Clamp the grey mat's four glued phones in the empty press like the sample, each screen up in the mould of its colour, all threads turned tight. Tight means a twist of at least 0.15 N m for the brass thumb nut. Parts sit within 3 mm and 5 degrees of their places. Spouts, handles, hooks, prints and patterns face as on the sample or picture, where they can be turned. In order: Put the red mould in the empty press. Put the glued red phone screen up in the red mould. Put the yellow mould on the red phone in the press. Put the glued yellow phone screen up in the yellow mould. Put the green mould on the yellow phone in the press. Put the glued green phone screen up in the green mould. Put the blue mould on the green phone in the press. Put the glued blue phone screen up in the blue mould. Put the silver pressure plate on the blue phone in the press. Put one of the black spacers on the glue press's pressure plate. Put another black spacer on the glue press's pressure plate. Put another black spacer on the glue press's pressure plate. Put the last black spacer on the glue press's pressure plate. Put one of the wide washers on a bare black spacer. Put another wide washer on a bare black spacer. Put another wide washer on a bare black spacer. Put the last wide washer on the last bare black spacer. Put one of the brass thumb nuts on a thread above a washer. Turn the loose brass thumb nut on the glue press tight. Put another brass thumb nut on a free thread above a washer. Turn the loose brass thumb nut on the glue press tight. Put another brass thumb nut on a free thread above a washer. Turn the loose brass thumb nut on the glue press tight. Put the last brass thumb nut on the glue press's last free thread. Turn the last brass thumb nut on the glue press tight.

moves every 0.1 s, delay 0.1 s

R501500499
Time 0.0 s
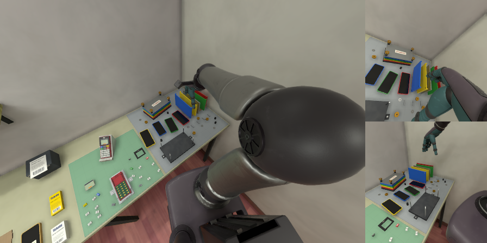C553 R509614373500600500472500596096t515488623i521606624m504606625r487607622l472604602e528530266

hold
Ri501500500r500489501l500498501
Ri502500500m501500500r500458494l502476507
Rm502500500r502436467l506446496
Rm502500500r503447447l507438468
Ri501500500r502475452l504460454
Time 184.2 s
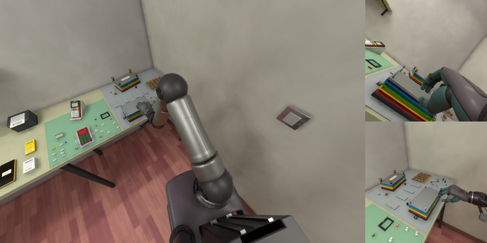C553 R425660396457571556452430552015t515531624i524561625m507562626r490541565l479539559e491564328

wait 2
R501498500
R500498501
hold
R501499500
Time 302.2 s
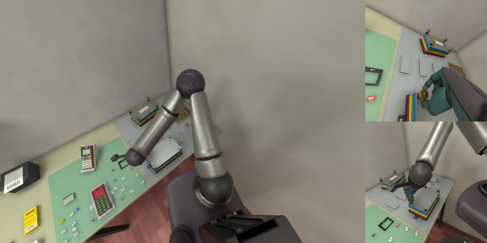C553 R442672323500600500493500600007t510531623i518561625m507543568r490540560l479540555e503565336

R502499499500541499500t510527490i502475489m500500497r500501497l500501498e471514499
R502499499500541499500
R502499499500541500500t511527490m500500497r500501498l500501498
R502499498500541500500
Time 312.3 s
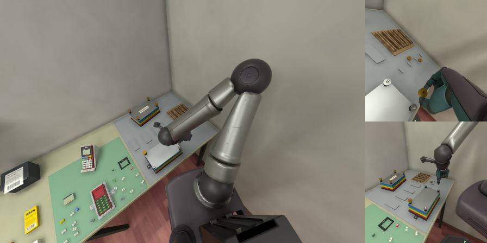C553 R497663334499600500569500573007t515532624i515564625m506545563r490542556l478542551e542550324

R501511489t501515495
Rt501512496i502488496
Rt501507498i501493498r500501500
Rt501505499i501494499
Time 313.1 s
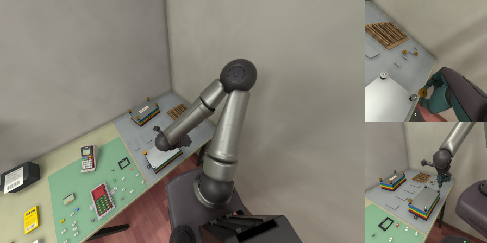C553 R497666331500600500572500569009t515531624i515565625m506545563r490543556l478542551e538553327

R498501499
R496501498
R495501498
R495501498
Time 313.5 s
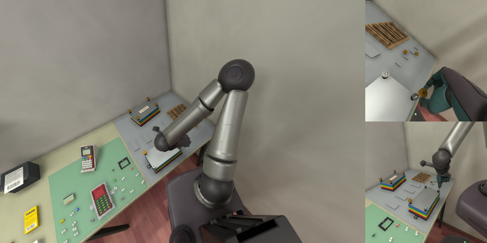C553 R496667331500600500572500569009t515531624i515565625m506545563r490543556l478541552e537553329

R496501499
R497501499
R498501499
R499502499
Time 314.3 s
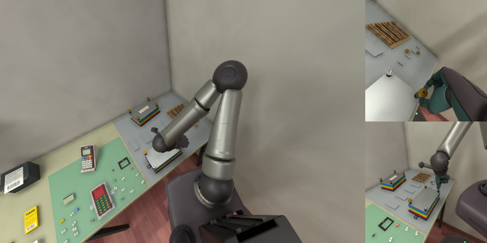C553 R494669331500600500572500569008t515531624i515564625m506545563r490543556l478541552e534555331

Rt501510497i501491498
Rl501501499
Rm500500499
Rt501508498
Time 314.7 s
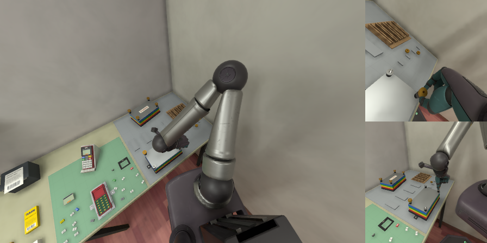C553 R494668331500600500572500569007t515533624i515565625m506545563r490543556l478542551e534555331

hold
Rt501506499i501492498
R502497499i501493499
R502494499m500500501
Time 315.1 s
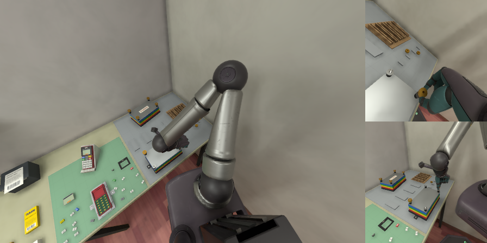C553 R494668331500600500572500569008t515532624i515564625m506545562r490543556l478542551e534555330

R506493499l500499501
R511494500
R512497501
hold
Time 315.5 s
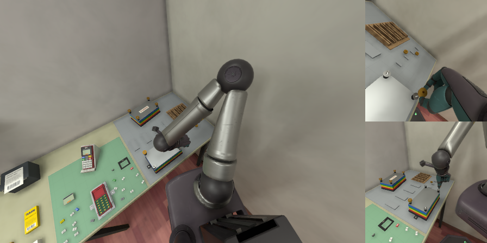C553 R497666331500600500572500569008t515532624i515565626m507545563r490543556l478541551e538552327

hold
hold
hold
R500500498503500502500
R498500497506500505500
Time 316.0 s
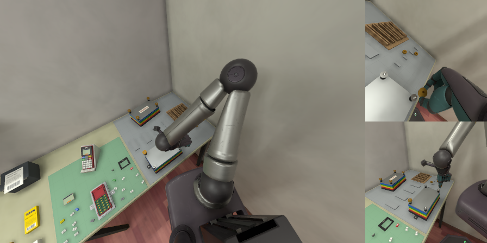C553 R497666331500600500572500569008t515532624i515565626m507545563r490543556l478541551e538552327

R497501497506500505500
R496501497
R495501498
R495501498
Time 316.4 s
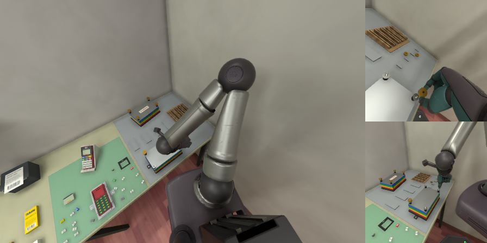C553 R496667331495600506572499569008t515532624i515565626m507545563r490543556l478541551e536552327

R496501498
R499501498
R500502499
R501504499
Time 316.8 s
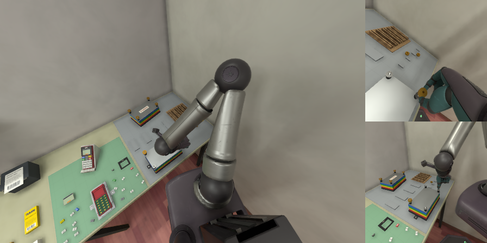C553 R495667330495600506572499569008t515532624i515565626m507545563r490543556l478541551e535553328

R501505499
R501505499
R501505499
R501505499
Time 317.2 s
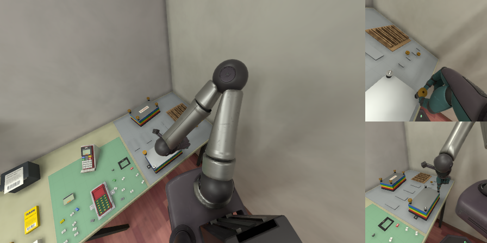C553 R495669330495600506572499569008t515532624i515565626m507545563r490543556l478541551e533554330

R501505499
R501505499
R501504499
hold
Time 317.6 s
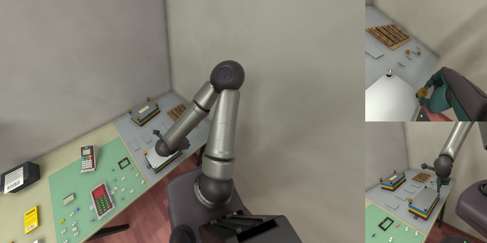C553 R495671330495600506572499569008t515532624i515565626m507545563r490543556l478541551e532556332

hold
R501499499t501508498i502491497
hold
Rt501509498i502489497l501501500
Rm500500499
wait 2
R500500500t500505499i500494499
Rt500501500i500499500m500500501
Rt500498500i500502500
Rt501496500i501504500
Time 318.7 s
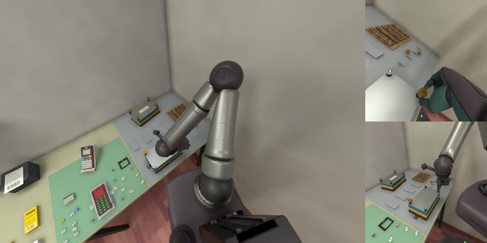C553 R495671330495600506572499569009t515531625i515565626m507545563r490543556l478542551e532556332

Rt500489500i500509500m500500502r500499502l500499501
Rt500489500i500510500m500499506r500498503l500498504
Rt500492500i500505500m500500506r500498507l501498505
Rm500500506r500499504l500499504
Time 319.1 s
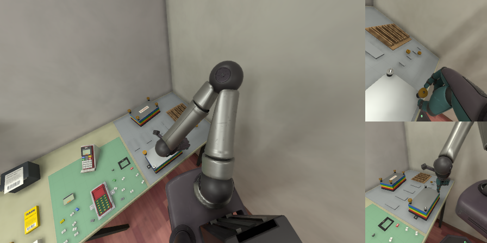C553 R495671330495600506572499569023t515521625i515575626m507544567r490542558l478540554e532556332

Ri500498500m500500505
Rm500499504r500500502l500500502
R499499499499500499500m500499503
R496498501495500497500r500500502
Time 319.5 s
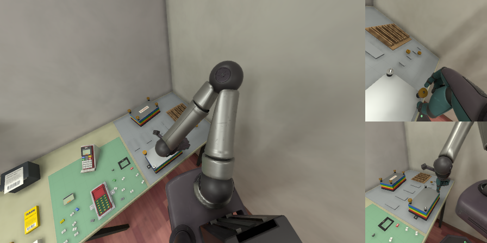C553 R495671330495600506572499569024t515519625i515574626m507544573r490541563l478540557e532556332

R494497496494500495500r500500502l501500501
R496498484
R494499475
R486499474r500499501l500499501
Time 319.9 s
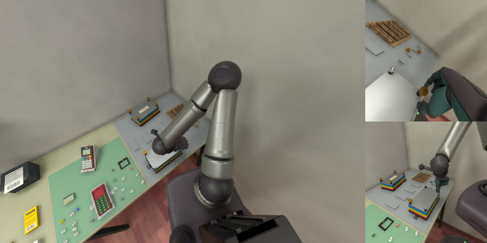C553 R493671327500600501572500569025t515519625i515576626m507543574r490541565l479540558e528557333

R477499484
R473500500i501492499r500499501
R479500516i502492499
R494500527t500501500i502496500
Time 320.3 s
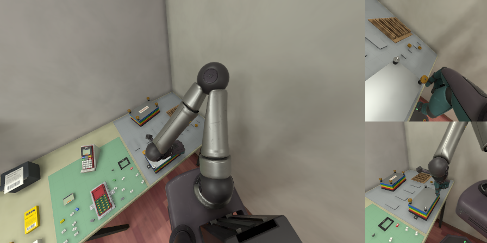C553 R486671324500600501573500569024t515519625i515573625m507543574r490540566l478539559e521559335

R512500524i500499500e524498500
R525499513i500502501
R527499497i499502500
R520500482i499504500
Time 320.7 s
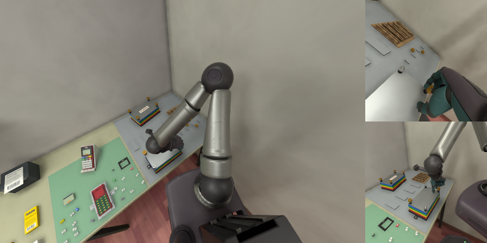C553 R489671330500600500572500569022t515520625i516571625m507543574r490540566l478539559e529557333

R507500473
R489500474
R477500484i500495500
R473500500i501492500
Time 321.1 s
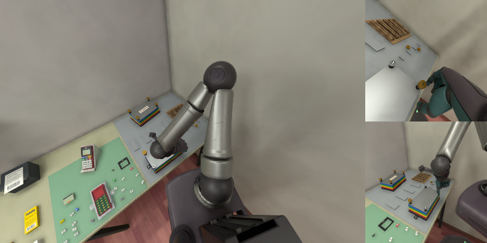C553 R491671323500600500572500569027t515520625i513580625m507543574r490540566l478539559e523558334

R479499515i502491500
R490500528i502492499
R510501525i501498500e523499500
R524500513i500501500e527495496
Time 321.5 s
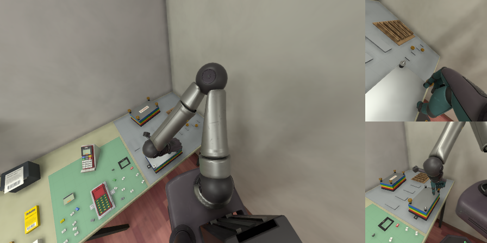C553 R485671328500600500573500569022t515520625i515571625m507543574r490540566l478539559e525559335

R527499497i500503501e521493494
R520499481
R508499472i498503500
R490499473
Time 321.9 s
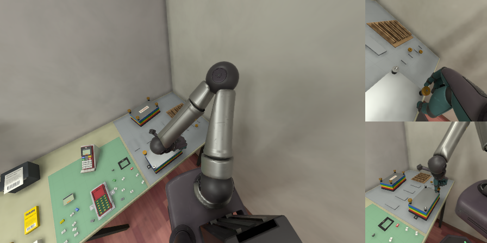C553 R492671327500600500572500569025t515520625i516578626m507543574r490540566l478539559e528557333

R477500484i499495499
R473500500i501493499
R478500515i502491499
R489500529i502491499
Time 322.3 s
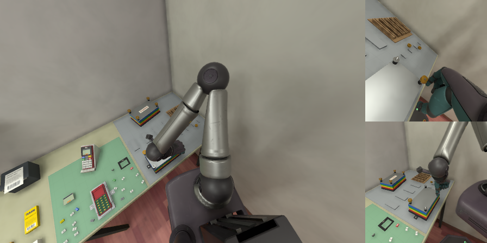C553 R487671323501600500573500568023t515520625i514574625m507543574r490540566l478539559e521559335

R508500526e522498500
R524500513i500500501
R527499496i500502501
R520499481i500505501
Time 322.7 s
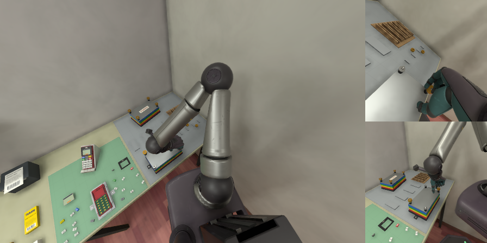C553 R489671331500600500572500569021t515520625i516569625m507543574r490540566l478539559e529558333

R508500472i499503500
R490500473
R477500484i499495499
R472500500i500492499
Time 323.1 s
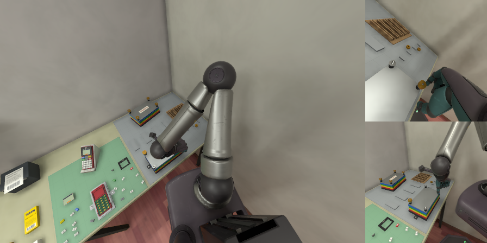C553 R491671323500600501572499569027t515520625i514581626m507543574r490540566l478539559e523558334

R479500515i502491500
R489499528i503489500e511503503
R507501528i501497500
R523500513i501500500
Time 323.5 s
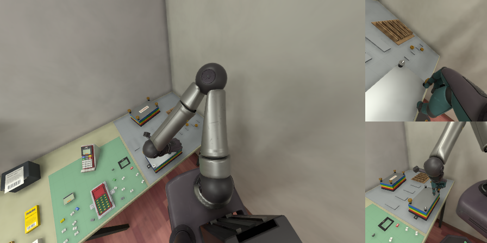C553 R486671328500600500573500569021t515520625i515570625m507543574r490540566l478539559e525559335

R526499502i500503500
R518499496
Ri498505500
Ri498502500
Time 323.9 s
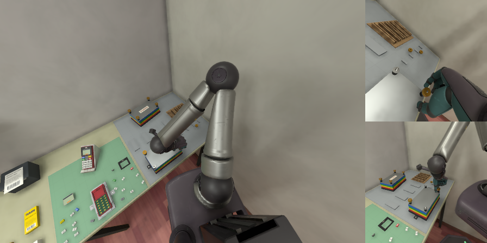C553 R492671330500600500572500569023t515520625i516574625m507543574r490540566l478539559e530557333

hold
Ri500499500
R502500495
R503499484
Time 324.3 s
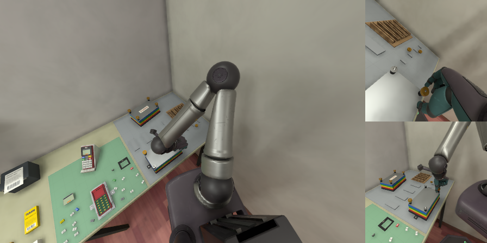C553 R492671330500600500572500569023t515520625i515574625m507543574r490540566l478539559e530557333

R499499476
R488500475499500500500
R478500485i500495500
R473500501i501493500
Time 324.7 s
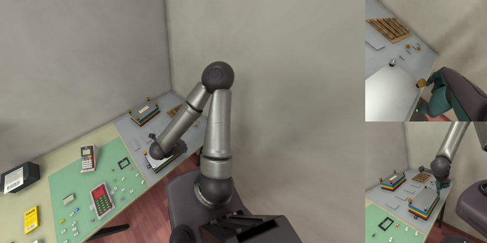C553 R490671323500600500572500569025t515520625i513578626m507543574r490540566l478539559e523558334

R479500516i502492500e495508507
R491500528e510504504
R511500524i501499500e522499500
R525499512i500502500
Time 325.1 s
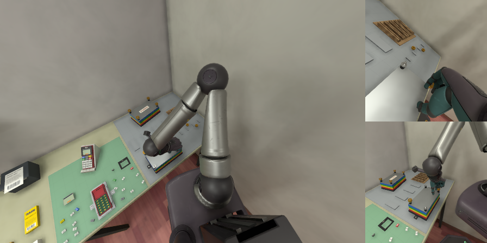C553 R486672329500600499573500569022t515520625i515571626m507543574r490540566l478539559e525559335

R527499497
R520500482i499504500
R507500473
R490500473i499498499
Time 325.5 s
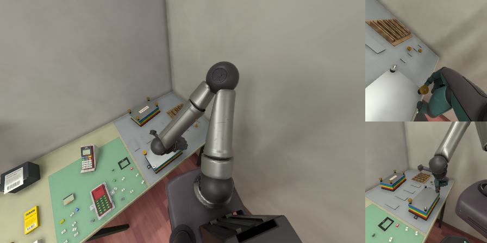C553 R493671326500600500572500569025t515520625i515578626m507543574r490540566l478539559e528557333

R477500484i499495499
R473500500i500493499
R479499515i502492500
R490499528i502492500
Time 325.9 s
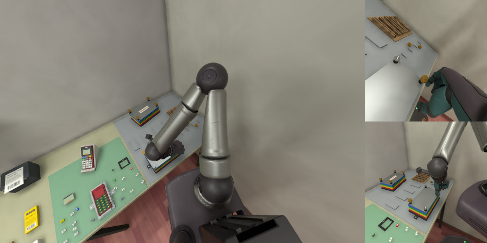C553 R485671325500600500573500568022t515520625i514572625m507543574r490540566l478539559e521559336

R510501526e522499500
R526500515i500501500e528495495
R528499504i500503500e525493493
R521499498i499506501
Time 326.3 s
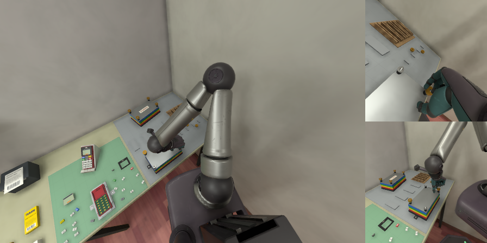C553 R491672331500600500572500569022t515520625i516570625m507543574r490540566l478539559e530558333

Ri499504501
hold
Ri500500499
Ri500499500
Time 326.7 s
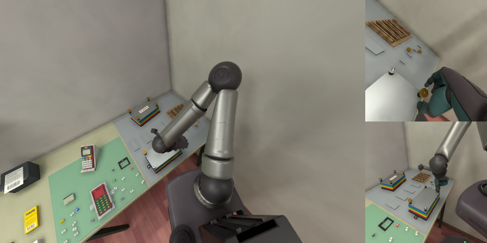C553 R493672331500600500572500569023t515521625i515574626m507543574r490540566l478539559e532557333

R501500500501491500500t500506500i500494500
R502500500501473500500i500496500
R503500500500465500500i500494500
R504501500500474500500t500505500i500494500
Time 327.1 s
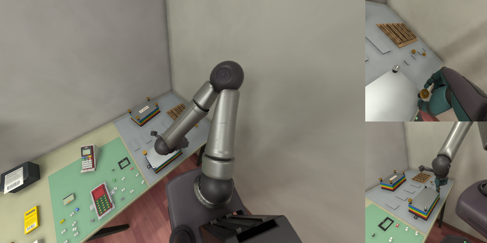C553 R494672331500600500554500584016t516526625i515570625m507543574r490540566l478539559e534555331

R504501500t500505500
Rt499505500i500494500
Rt499505500i500493500
Rt500504499i501495499
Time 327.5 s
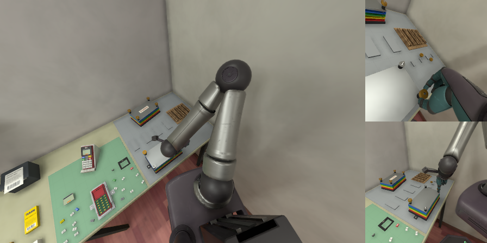C553 R494672331500600500544500590010t515529625i515564626m507543574r490540566l478539559e536554329

Rt501516495i502485495m500500498r500500498l501501499
Rt502526489i504475489m500500497r500500497l501500497
Rt503531487i506471487
Rm500500497r500500497l501500497
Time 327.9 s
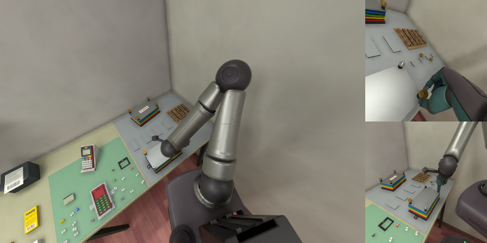C553 R494672331500600500545500589007t516531624i515562625m507543572r490540563l479539557e536554329

R501499499500506500500m500500497r500500497l501501497
R501499499500518500500m500500497e492507509
R501499500500530500500m500500497r500500497l500500498
R501499499500537500500m500500497l500500498
